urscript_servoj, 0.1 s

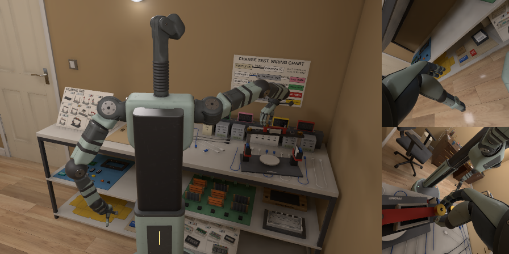R joints 125 57 -12 42 -43 -110 -129, 358 -572 1039, 0 0 -100, -56 83 0, 30, tips 13 18 104, 20 61 106, 6 61 105, -8 34 55. L joints 154 146 -44 65 -26 -1 -131, 168 303 527, 1 -2 -100, -100 0 -1, 81, tips 13 10 103, 18 -89 104, 3 -90 105, -11 -90 102. Torso joints 782. Base. Camera -1029 -68 1620, 91 -5 -40, -4 -100 3
servoj([2.1747, 0.9958, -0.2153, 0.7292, -0.7501, -1.9225, -2.2549]) # right
rq_move(160) # right
set_thumb([0.013, 0.018, 0.104]) # right
set_index([0.020, 0.061, 0.106]) # right
set_middle([0.006, 0.061, 0.105]) # right
set_ring([-0.008, 0.034, 0.055]) # right
servoj([2.6904, 2.5507, -0.7642, 1.1334, -0.4461, -0.0228, -2.2883]) # left
rq_move(0) # left
set_thumb([0.013, 0.010, 0.103]) # left
set_index([0.018, -0.089, 0.104]) # left
set_middle([0.003, -0.090, 0.105]) # left
set_ring([-0.011, -0.090, 0.102]) # left
set_torso([0.782])
set_base([0.000, 0.000, 0.0000])

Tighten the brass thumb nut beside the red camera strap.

servoj([2.1756, 0.9944, -0.2176, 0.7286, -0.7521, -1.9241, -2.2551]) # right
set_index([0.019, 0.061, 0.106]) # right
set_middle([0.006, 0.060, 0.105]) # right
set_base([0.000, 0.000, 0.0003])
